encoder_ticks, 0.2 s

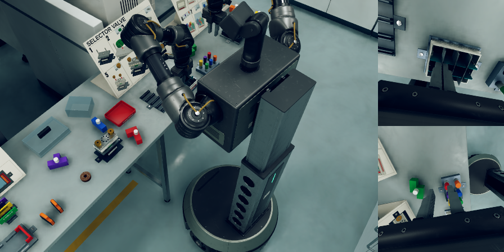R joints 129 39 -127 118 -67 22 -114, 470 -295 167, 0 1 -100, -99 -13 0, 27. L joints 111 -8 -117 107 -56 11 31, 414 -24 51, 1 0 -100, 13 -99 0, 1. Torso joints 710. Base. Camera -418 762 1251, 42 -42 -80, -71 -71 0
3521,2486,608,3388,1286,2297,756,27,3314,1960,718,3266,1413,2177,2402,1,710,0,0,2048

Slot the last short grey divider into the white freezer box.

3521,2486,608,3388,1286,2297,756,27,3314,1961,717,3268,1413,2176,2402,18,710,0,0,2048
